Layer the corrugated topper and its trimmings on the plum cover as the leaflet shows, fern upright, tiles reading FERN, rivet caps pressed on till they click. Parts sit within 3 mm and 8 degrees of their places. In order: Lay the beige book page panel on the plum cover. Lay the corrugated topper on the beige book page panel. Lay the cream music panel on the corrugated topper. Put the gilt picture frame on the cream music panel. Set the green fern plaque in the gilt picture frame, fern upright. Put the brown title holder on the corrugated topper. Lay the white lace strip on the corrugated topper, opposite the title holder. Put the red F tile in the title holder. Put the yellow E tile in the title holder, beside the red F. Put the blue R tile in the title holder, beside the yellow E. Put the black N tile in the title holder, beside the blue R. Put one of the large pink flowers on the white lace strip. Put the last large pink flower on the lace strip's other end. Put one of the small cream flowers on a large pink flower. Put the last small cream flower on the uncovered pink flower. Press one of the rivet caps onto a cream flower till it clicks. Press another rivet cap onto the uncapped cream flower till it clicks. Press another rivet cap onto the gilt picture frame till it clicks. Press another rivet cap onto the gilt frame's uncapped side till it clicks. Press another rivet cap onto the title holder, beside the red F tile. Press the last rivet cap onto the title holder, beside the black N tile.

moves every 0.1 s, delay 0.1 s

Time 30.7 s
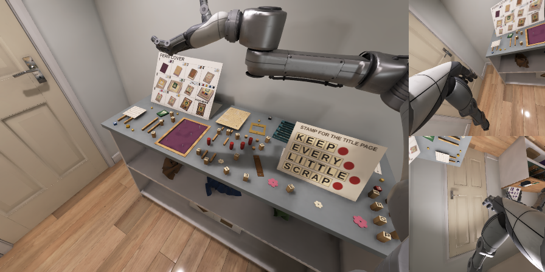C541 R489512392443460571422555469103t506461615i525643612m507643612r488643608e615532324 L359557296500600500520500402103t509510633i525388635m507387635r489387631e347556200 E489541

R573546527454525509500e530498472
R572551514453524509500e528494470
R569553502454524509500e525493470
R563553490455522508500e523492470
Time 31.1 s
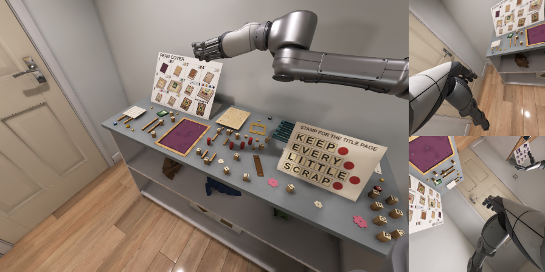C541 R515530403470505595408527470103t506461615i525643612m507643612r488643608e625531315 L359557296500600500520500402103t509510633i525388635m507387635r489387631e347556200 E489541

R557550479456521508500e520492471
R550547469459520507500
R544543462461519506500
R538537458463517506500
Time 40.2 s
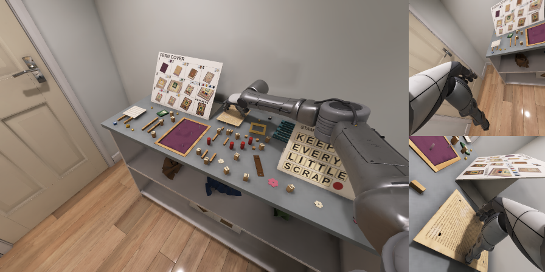C541 R540626447517593533419494559092t509494634i525606636m507598635r489599631e590564339 L359557295500600500520500402103t509510633i525388635m507387635r489387631e347556200 E489541

R501495499t499502500i500498500r500501500
R501493498t499502500i500498500
R501491498t500498499i500502499m500501500
R501493499t500501499i500499499
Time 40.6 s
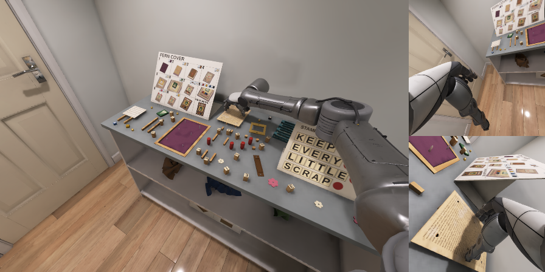C541 R540624447517593533419494559088t510497635i525603636m507598635r489600631e591563339 L359557295500600500520500402103t509510633i525388635m507387635r489387631e347556200 E489541

Rt500502499i500497499
Rt501504500i500496500m500501500
R501499499t501505500
R501497499t500501500r500501500
R501493498t499496500i500505500m500505500r500505500
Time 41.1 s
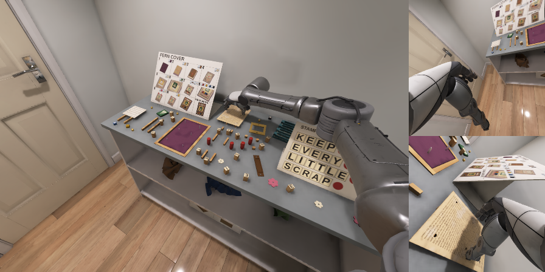C541 R541623447517593533419494559084t510500634i525600635m507599635r489600631e591562339 L359557295500600500520500402103t509510633i525388635m507387635r489387631e347556199 E489541

R501489498t498490499i500511499m500511499r500511500
R501489499499500499500t498489498i500513498m500514499r500512499
R501491499r500510499
R501494498
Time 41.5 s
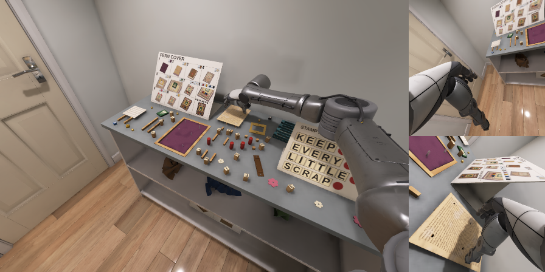C541 R541619447518593532419495558103t509490633i525613634m507612635r489612631e591560339 L359556295500600500520500402103t509510633i525388635m507387635r489387631e347556200 E489541

R502497498i500501500
hold
hold
R501499499
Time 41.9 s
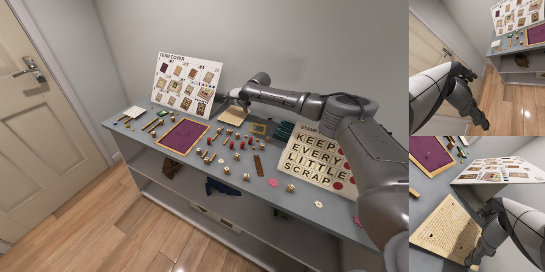C541 R541619447518593532419495559103t509488632i525615634m507615634r489615630e591559339 L359557295500600500520500402103t509510633i525388635m507387635r489387631e347556200 E489541

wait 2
R502509498500501501500
R503519498
R502520498501501500500
R501513499
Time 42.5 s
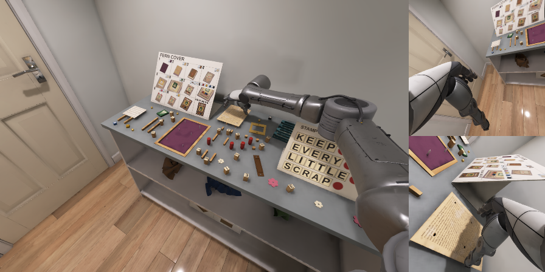C541 R541623447517593532420495559103t509488632i525615634m507615634r489615630e591562339 L359557295500600500520500402103t509510633i525388635m507387635r489387631e347556200 E489541

R501508498
R501503499
hold
hold
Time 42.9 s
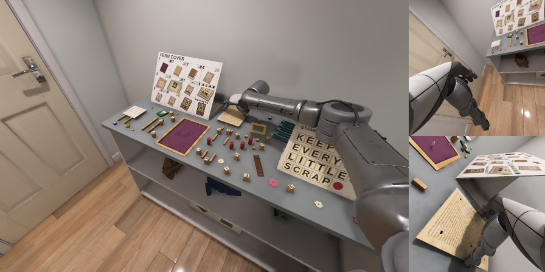C541 R542627446518593533420495560103t509488632i525615634m507615634r489615630e591564338 L359557295500600500520500402103t509510633i525388635m507387635r489387631e347556200 E489541

hold
R501500499
R501501498
hold
R501500499
hold
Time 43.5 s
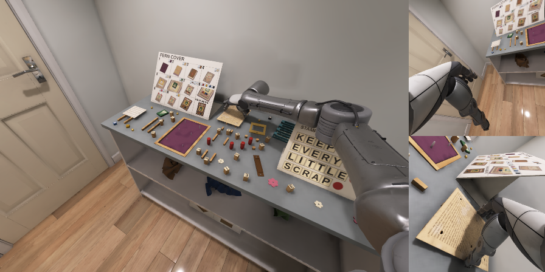C541 R542627447518593533420494560103t508488632i524615634m507615634r489615630e591564339 L359557295500600500520500402103t509510633i525388635m507387635r489387631e347556200 E489541

hold
hold
Rt500503502i500496502m500497501r500496501
Rt501506502i500493502m500493501r500493501
Rt501510502i500490502m500490501r500490501
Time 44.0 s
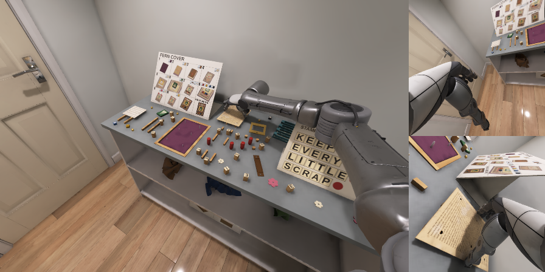C541 R541627447518593533420495560103t509488632i524614634m507613635r489613631e591564339 L359557295500600500520500402103t509510633i525388635m507387635r489387631e347556200 E489541

Rt502512501i501489501m500489500r500489500
R501501499t501509501i501496500m500495500r500495500
Rt499488495i501500500m500496500r500496500
hold
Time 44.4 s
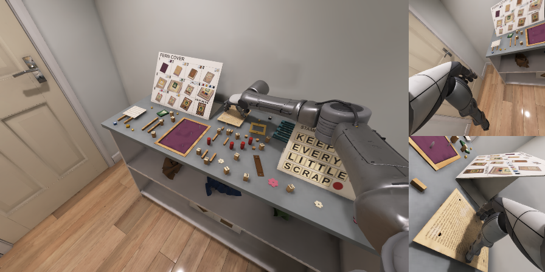C541 R541626447518593533420495560094t509495634i525608635m507602635r489602631e591564339 L359557296500600500520500402103t509510633i525388635m507387635r489387631e347556200 E489541

Rt499492497
Rt500503503
Rt501508504
Rt501511503
